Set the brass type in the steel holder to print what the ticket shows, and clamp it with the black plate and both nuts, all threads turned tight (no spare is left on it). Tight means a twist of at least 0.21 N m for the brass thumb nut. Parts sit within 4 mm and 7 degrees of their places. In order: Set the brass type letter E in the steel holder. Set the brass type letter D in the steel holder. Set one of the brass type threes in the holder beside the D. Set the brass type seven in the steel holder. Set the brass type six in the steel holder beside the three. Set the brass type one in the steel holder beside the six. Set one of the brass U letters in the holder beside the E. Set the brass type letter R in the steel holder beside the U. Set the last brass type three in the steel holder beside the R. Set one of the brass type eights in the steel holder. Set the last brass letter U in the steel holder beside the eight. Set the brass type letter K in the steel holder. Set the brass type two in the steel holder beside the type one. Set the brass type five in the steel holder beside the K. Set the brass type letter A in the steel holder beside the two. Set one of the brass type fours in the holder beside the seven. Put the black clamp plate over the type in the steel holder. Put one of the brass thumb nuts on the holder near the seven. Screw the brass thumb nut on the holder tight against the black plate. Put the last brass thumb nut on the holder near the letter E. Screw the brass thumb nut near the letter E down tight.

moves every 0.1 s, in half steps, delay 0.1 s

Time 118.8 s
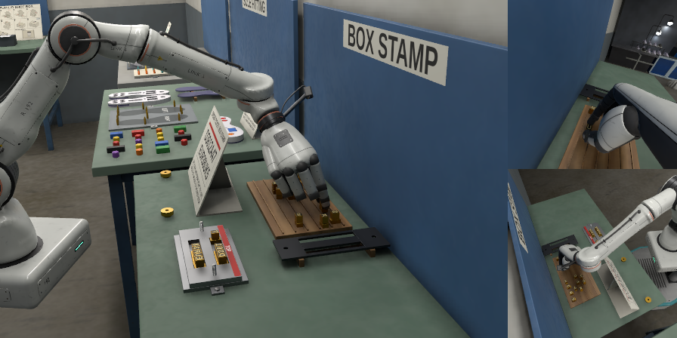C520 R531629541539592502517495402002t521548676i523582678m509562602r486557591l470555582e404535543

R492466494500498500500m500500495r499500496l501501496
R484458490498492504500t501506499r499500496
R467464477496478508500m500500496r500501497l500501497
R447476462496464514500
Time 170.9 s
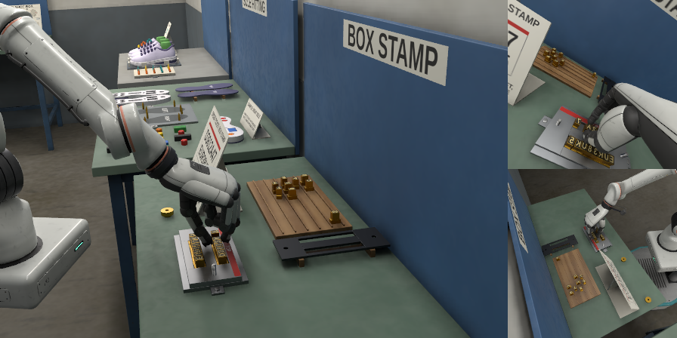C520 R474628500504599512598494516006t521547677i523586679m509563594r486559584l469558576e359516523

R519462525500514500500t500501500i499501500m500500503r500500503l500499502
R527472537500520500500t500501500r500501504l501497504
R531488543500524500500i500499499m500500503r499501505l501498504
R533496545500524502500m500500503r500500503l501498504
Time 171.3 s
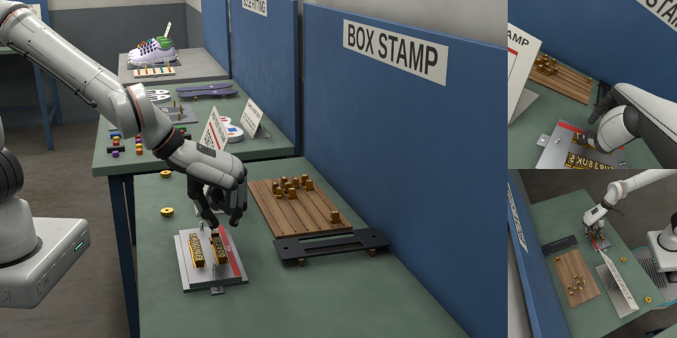C520 R479623507505599511600495503007t521547677i522587679m509563597r486560588l470556580e356516525

R533496545500524500500m500500503r500500503
R531494541500524500500m499500503r500499502l500500503
R527494539500522500500m499500503r500499502l500500502
R527496537500520498500m500500503r500499502l500500502
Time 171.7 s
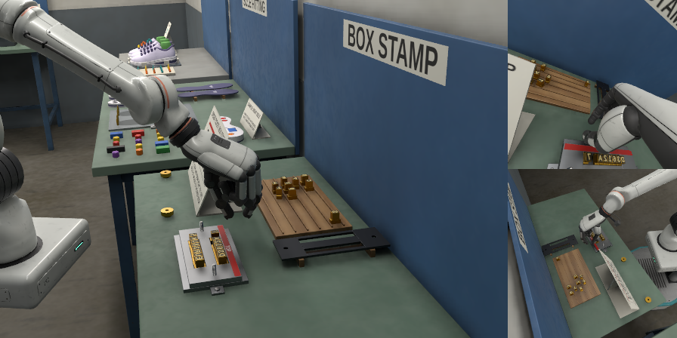C520 R486622516505599510599496485006t521547677i522586678m509563601r486559591l470555583e357516526

R525496535502520498500m500500503r500499502l500500502
R525496535502520500500m500500503
R527496535500522500500r500499501
R529498539500524500500m500499502
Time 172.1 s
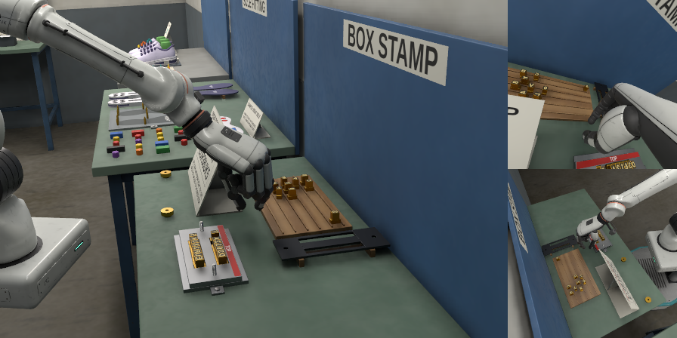C520 R492622524507599510595496470006t521547677i522586678m509563604r486558593l469555585e361516527

R533496543500526498500
R535496543500526498500
R535494541500526498500
R539494547500532498500
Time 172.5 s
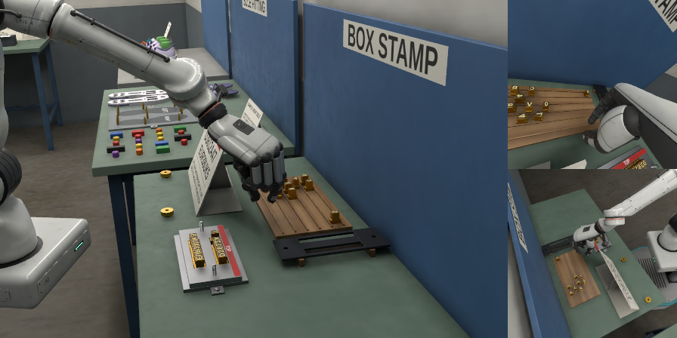C520 R500621533509599508588496452006t521547677i522586678m509562606r486557594l469555585e368517529

R546494567500544496500
R551494586500556494500
R543496603500564492500
R526502613500566492500
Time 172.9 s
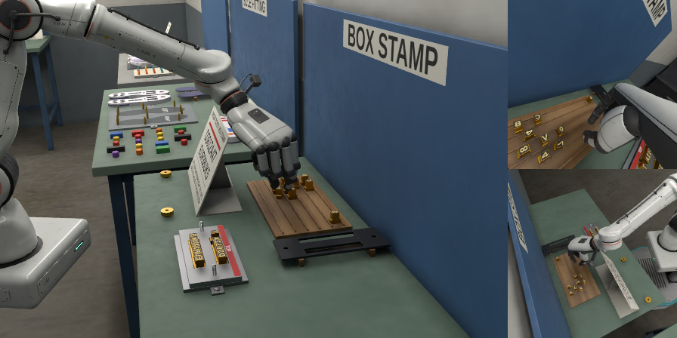C520 R510619551516599504562493422006t521547677i522586678m509562606r486557594l469555585e384523539

R512508618502562494500
R506514614506556494500
R501514590506542496500
R498510558504528498500
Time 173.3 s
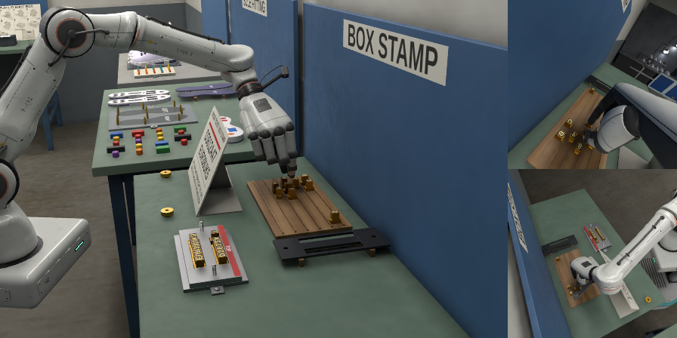C520 R513622574521598498525493403006t521547677i522586678m509562606r486557594l469555585e400536555

R497504526504512500500
hold
hold
hold
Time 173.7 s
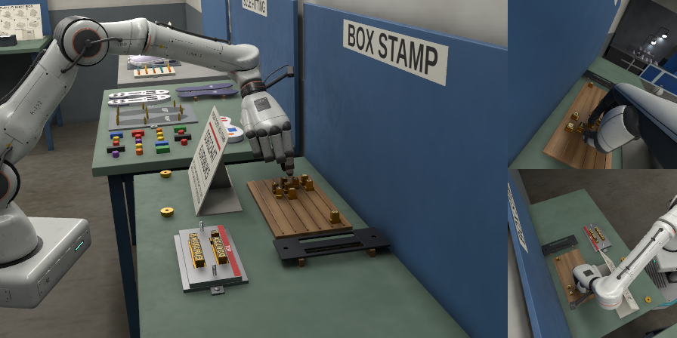C520 R513622578521598498519494402006t521547677i522586678m509562606r486557594l469555585e402539558

hold
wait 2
R498496496
hold
hold
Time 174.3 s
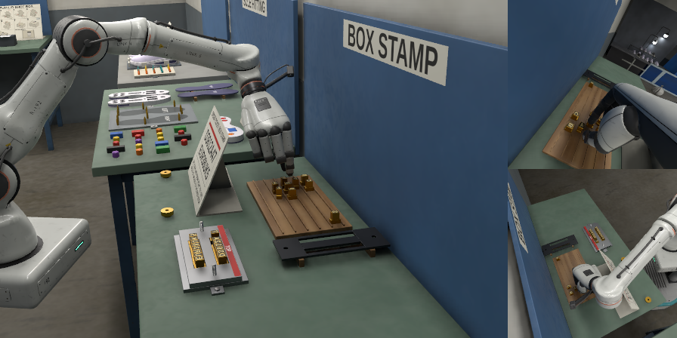C520 R513622577521598499520495402006t521547677i522586678m509562606r486557594l469555585e402538557

hold
R506500496500502500500t500498500i499502500
R514504492
R520512491
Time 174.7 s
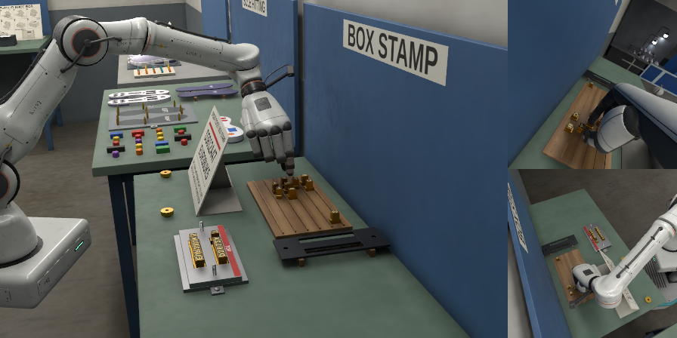C520 R514622577521598499519495402007t521546677i522587678m509562606r486557594l469555585e403540558

R520516491i500501500
R512520494
R502520498
R498514500
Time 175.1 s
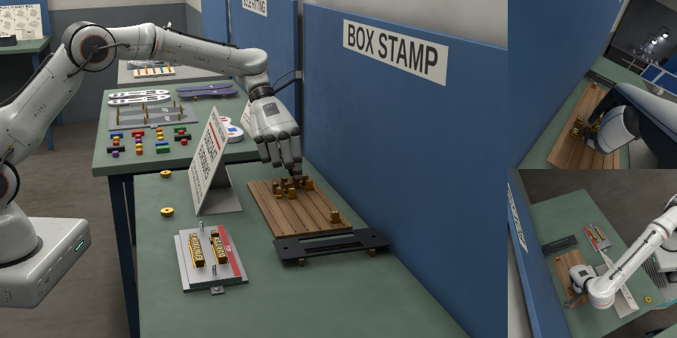C520 R518627576521598499519495402008t521545677i522587678m509562606r486557594l469555585e406542558

R498508498t500503500i500499500
Rt500505500i500497500
hold
Rt500501500i500496500
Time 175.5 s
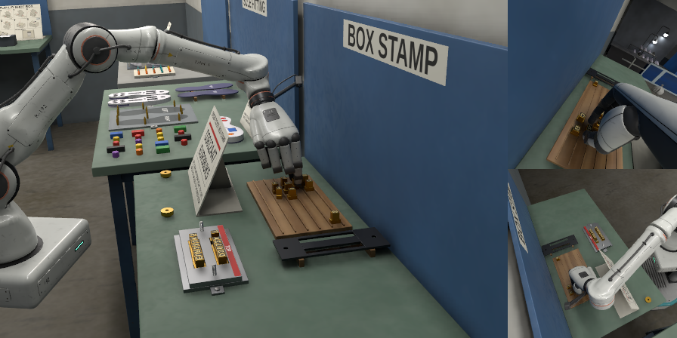C520 R518629576521598499519495402004t521548677i522586678m509562606r486557594l469555585e406543558

Rt500498500i500496500
Rt500502500i500499500
Rt501507498i501498499m500500497r500500497l501501497
Rt501508498i500499499m500499495r500500496l501501496
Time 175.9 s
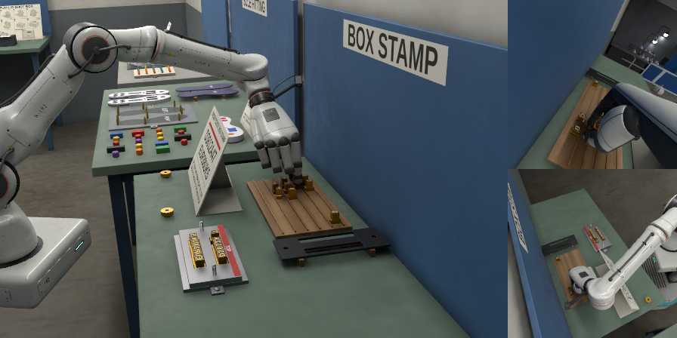C520 R518629576521598499519495402003t521548677i522583678m509562606r486557594l469555585e406542558

R498496500t501507498i501496499r500500496
R498488500t500505499m500500495r500500496l501501496
R498476498500498500500m500500495r500500496
R494462490500494502500r500501496l500501497
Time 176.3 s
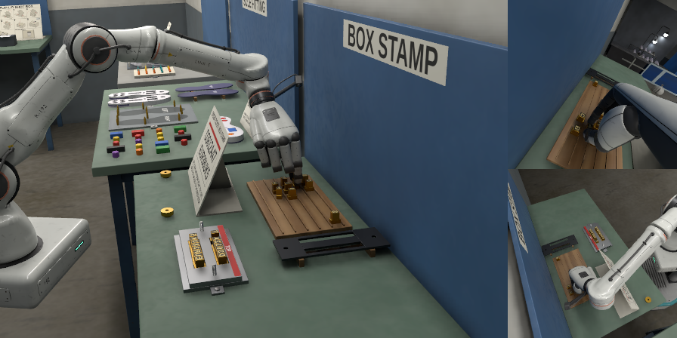C520 R518627576521598499519495402001t521550676i523584678m509562599r486557588l470556580e406542558

R491454478500486504500m500500496r500501497l500501497
R484460449500470510500
R474474423500454514500t501505499m500501498r499501498
R463482399501444516500
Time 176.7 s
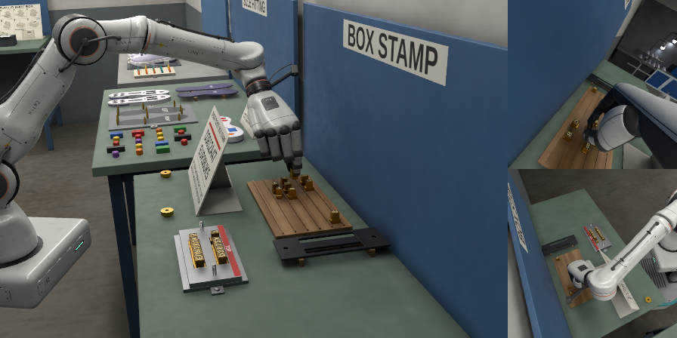C520 R515620568516599501535495407001t521550676i523584678m509562595r486558585l470558576e397532549

R453486388503438518500
R448490386505440516500
R447494392506444512500
R449496404506450510500
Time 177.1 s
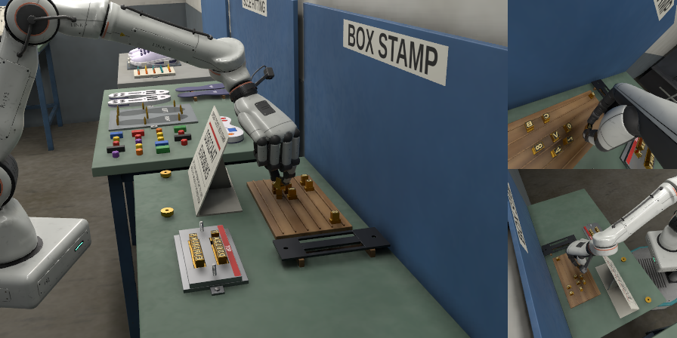C520 R505618546501600508573505432002t521550677i523584678m509563594r486559584l469558576e379521533

R453496418506458508500
R454498429508460506500
R456498433508462504500
R456500437506464504500
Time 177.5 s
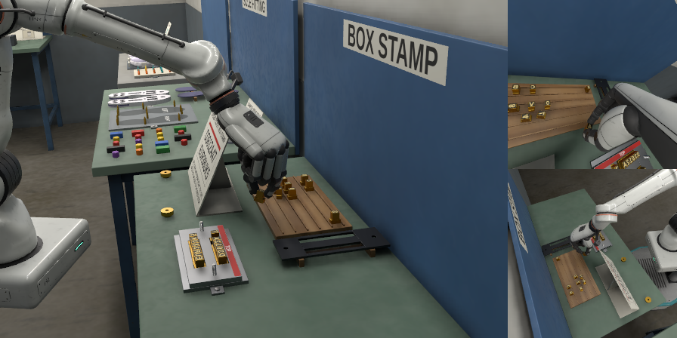C520 R494618529491599512591513460002t521550677i523584678m509563594r486559584l469558576e369518527

R458500445506464504500
R458500445508464504500
R456504447508464502500
R456508449508464502500
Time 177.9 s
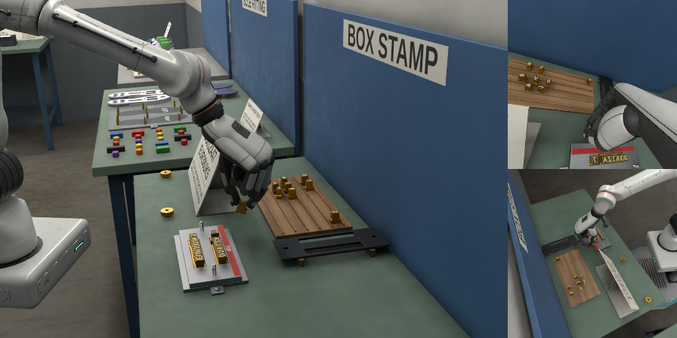C520 R485618517486598514598516486002t521550677i523584678m509563594r486559584l469558576e365517524

R456510449510464502500
R461510455510468502500
R467512463508472500500
R477508475504482500500
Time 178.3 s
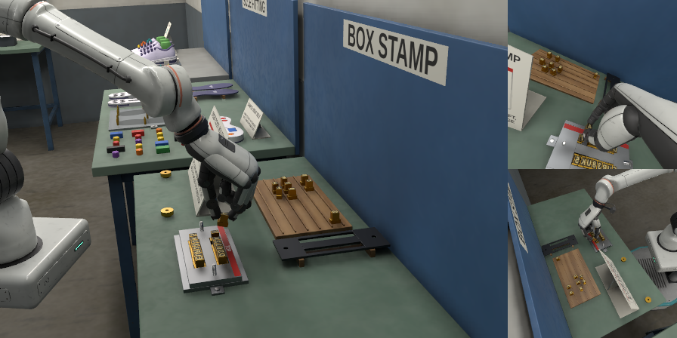C520 R476621507482597516598516512002t521550677i523584678m509563594r486559584l469558576e366517521

R490504490502492502500
hold
hold
hold
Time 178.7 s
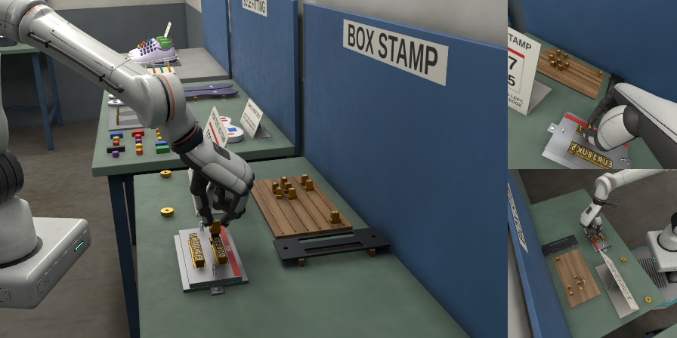C520 R474622504481597516597516518002t521550677i523584678m509563594r486559584l469558576e367517520

hold
R498498500
R498500502
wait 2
R498500500
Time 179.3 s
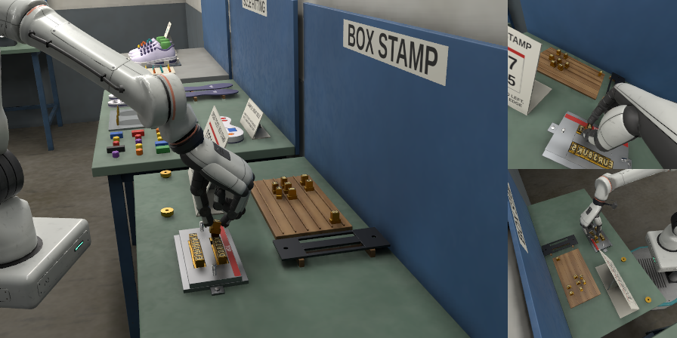C520 R474622505480597516597517518002t521550677i523584678m509563594r486559584l469558576e367517520

R496506500498506500500
R496512500498508500500
R496516500498506498500
R498520500
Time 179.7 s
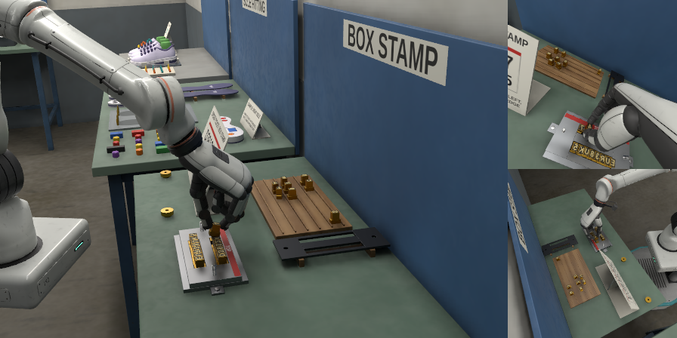C520 R474625505481597516598517514002t521550677i523584678m509563594r486559584l469558576e367517520

R498518500
R500512500
hold
R500500500500500496500
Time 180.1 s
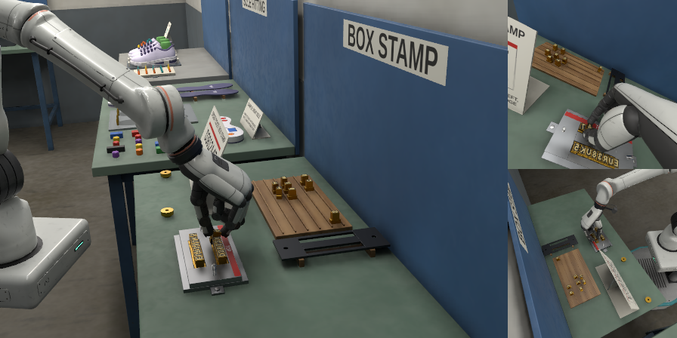C520 R474628505482597516598516514002t521550677i523584678m509563594r486559584l469558576e368518520

R496500500502500486500
R490500500507500476500
R486500498507500472500
R486502496505500474500t502505499
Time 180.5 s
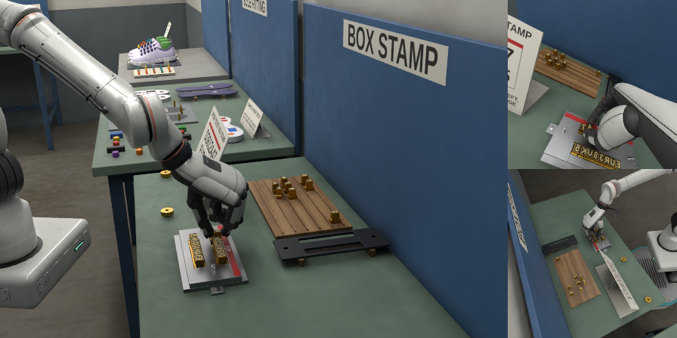C520 R474628505496598519599501514002t521550677i523584678m509563594r486559584l469558576e362517521

R490504496503500484500
R494506498
R498508500
R498506500
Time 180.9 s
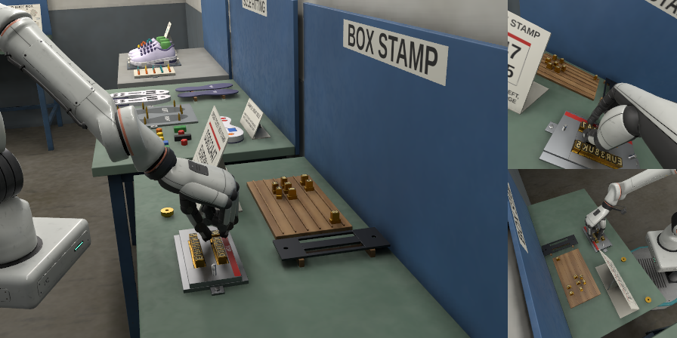C520 R473629504503598520599494514002t522550677i523584678m509563594r486559584l469558576e360516522

hold
R498500500
hold
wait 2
R498502500t500502499i500498499
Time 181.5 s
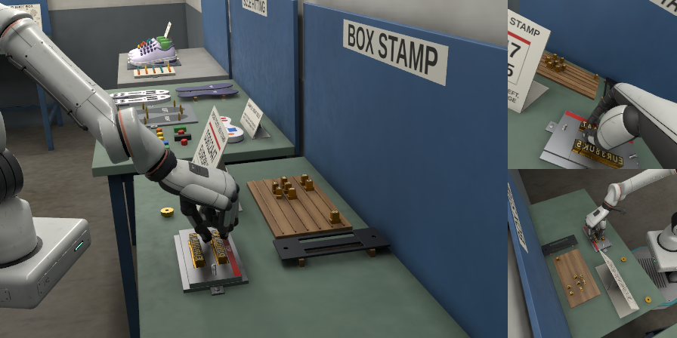C520 R473630504503598520599494514001t522551677i523584678m509563594r486559584l469558576e361516522

Rt501500500i500499500
Rt500499500i500501500
R500498500t500498500i500501500
R498490500t500497500i500502499
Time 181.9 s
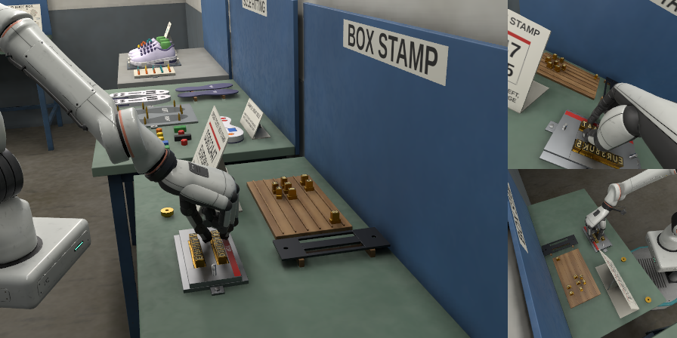C520 R473630504503598520599494514003t522550677i523586678m509563594r486559584l469558576e361516522

R498480500t500496500i500503500
R500462500
R500450500i499501500m500500503r500499503l500499502
R498454500t499499500l500500504
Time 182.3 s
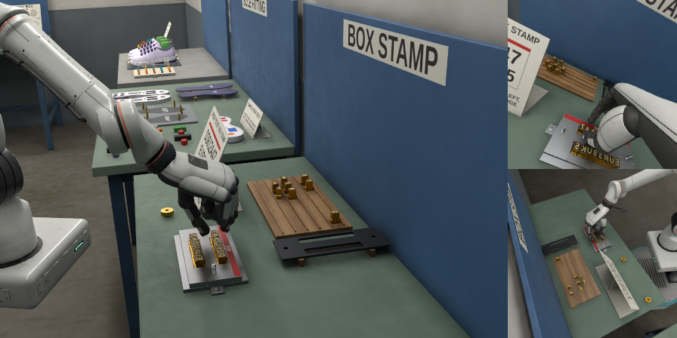C520 R473623504503598520599494514008t522546677i523588678m509563595r486558584l469557577e357516524

R498472500m500500503l500500504
R500486500m500500503r500500503l500500504
R500494500502500500500m500500503r500500503
Rm499500503r500500503
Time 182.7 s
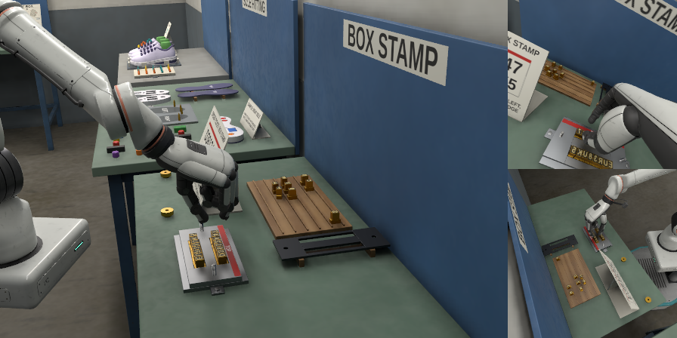C520 R473619504503598520599494514008t522546677i522588678m509562599r486558589l469557582e356516524

Rm499500503r500500503l501500502
Rm500500503r500500503
Rm500500503r500500503l501499501
Rm500500503l501499501
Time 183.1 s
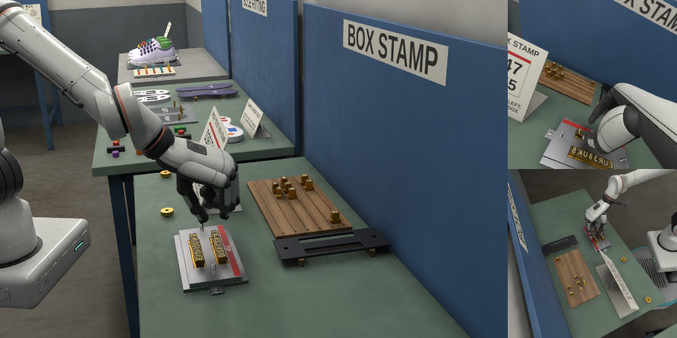C520 R473619504503598521599494514008t522546677i522588678m509562604r486557593l470556584e356516524

Rm500500503
Rr500500501
Rt500493501i500509502m499500506
Rt499475503i501527504m498502527
Rt500460503i505543503m498530559
Rt500449498i508540500m498577564
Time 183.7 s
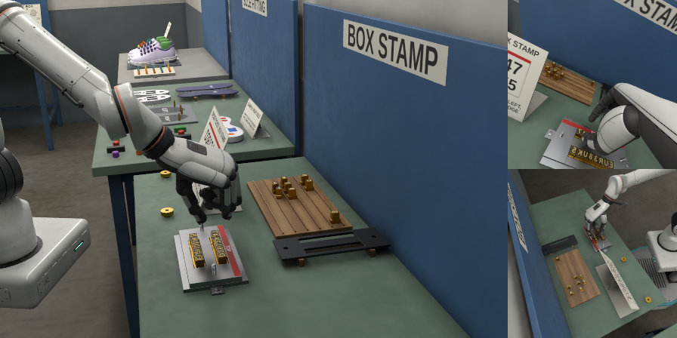C520 R473619504503598521599494514032t521531679i523606682m508562624r486557594l470556584e356516524

Rt501462495i506530496m501574541
Ri507518495m502549511
Rm502523500
hold
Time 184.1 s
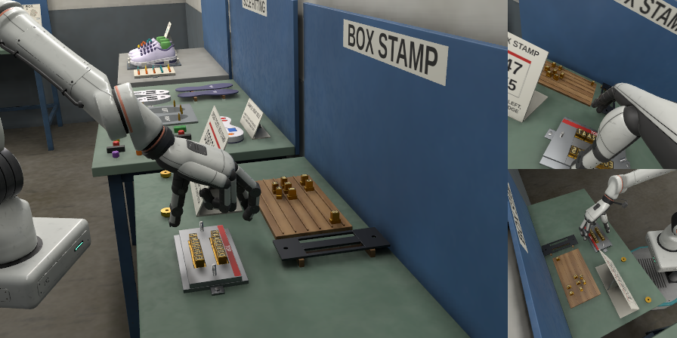C520 R473619504503598521599494514134t522486676i532643679m508639678r486557594l470556584e356516524

Ri501506498
hold
hold
hold
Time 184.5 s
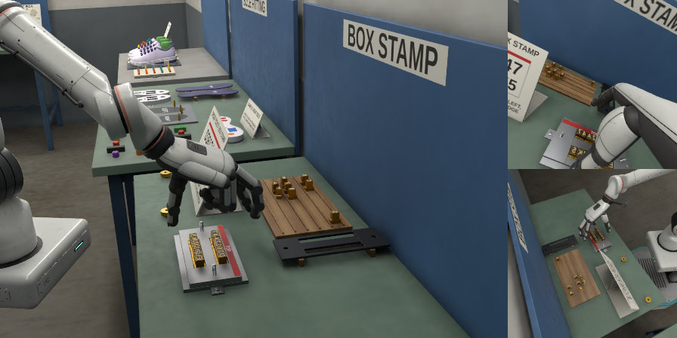C520 R473619504503598521599494514136t522485675i533645678m509649678r486557594l470556584e356516524

hold
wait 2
R510498498498508502500t500510502i500498500m500496500
R522498497498518502500t500516502i500492500m500490500
R536500497498528504500t500517501i501492499m500488500
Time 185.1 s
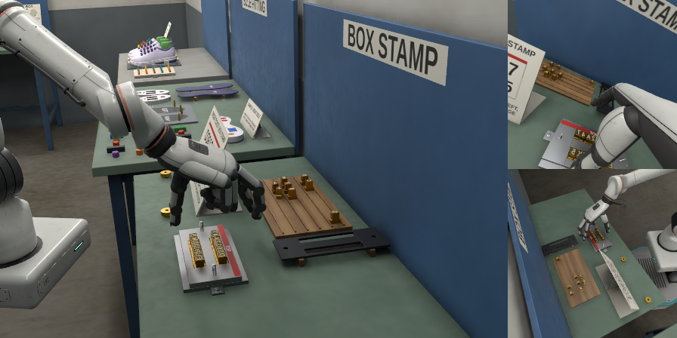C520 R475619504503598520600495508128t522493677i533640680m509645678r486557594l470556584e356516524

R544500497496534504500t499512500m500488500
R548500496494536504500t499503500i500494499m500488500
R544498497496534502500t500503500i500499500m500499500
R540498497496532500500t500507500i500497500m500499500r500500497l500500498
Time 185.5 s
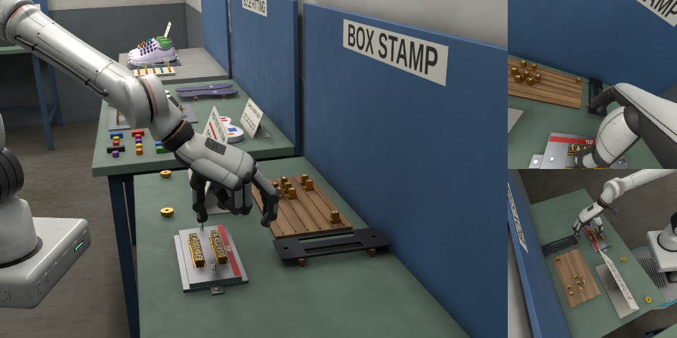C520 R485619503504598517598499482107t521504677i534632678m509631678r486557594l470556584e360516524

R538498497496530500500t500502500i500497500m500497500r500499500l500499500
R538498497496530502500i500495500m500495500r500500501
R540498497496530502500i500496500m500495500
R542498497496532500500t500503500i500499500m500501500r500501499l501500500
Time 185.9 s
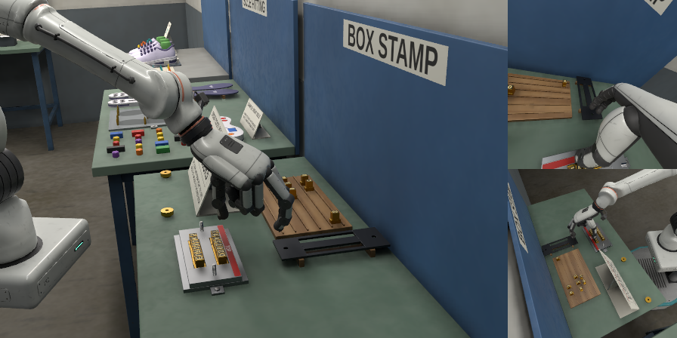C520 R494619502506599514592500460101t521506677i534628678m509628678r486557594l470555584e365517524

R540500497496532500500t500499500i500499500m500499500r500501500l501500500
R542498497496532500500t500499500
R550498496496538502500r500500501
R560500494496546502500
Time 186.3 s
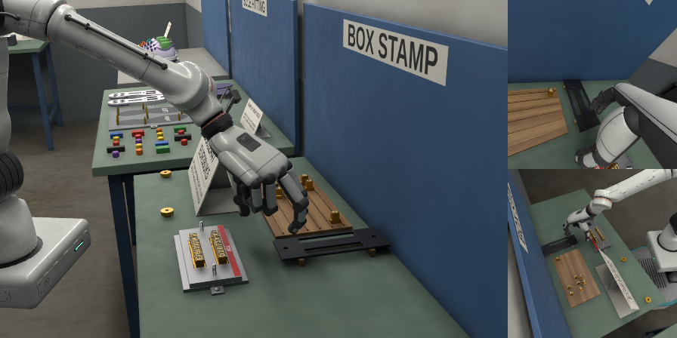C520 R504619502508599511578501437100t521506677i534627678m509628678r486558594l470555584e374519524

R568500492494552500500
R574502492494558500500
R580504495496562498500
R576510494496558498500
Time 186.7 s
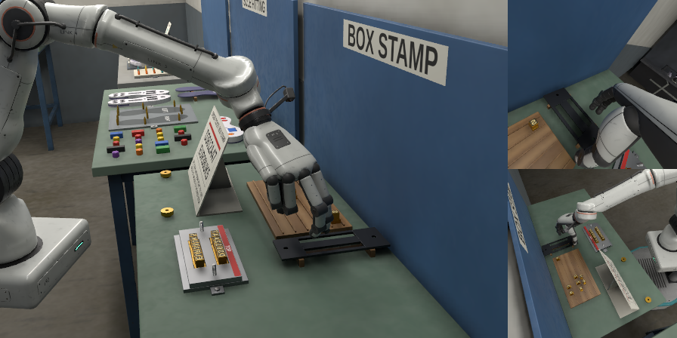C520 R520620500511599505545499411100t521506677i534627678m508627678r486557594l470555584e395527526

R564510494496550498500
R544508495498536498500
R524502497498520498500
hold
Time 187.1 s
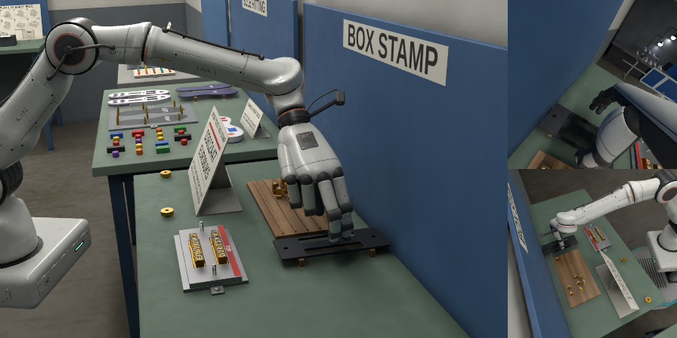C520 R531622499512599500518498402100t521506677i534627678m509627678r486557594l470555584e410539528

hold
hold
hold
hold
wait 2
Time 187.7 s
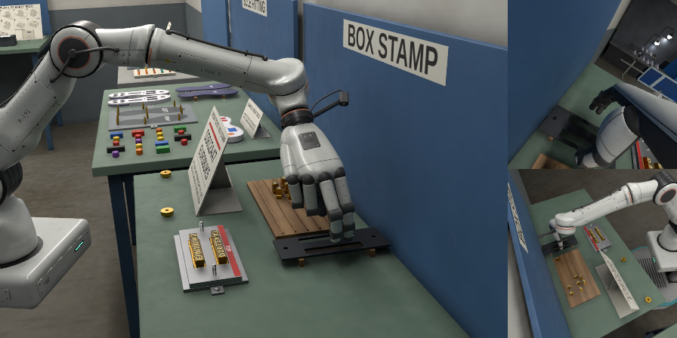C520 R531622499513599500519497402100t521506677i534627678m509627678r486557594l470555584e410539528

hold
R498496498
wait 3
R498510502t500504500i500496500m500496500
R498522502
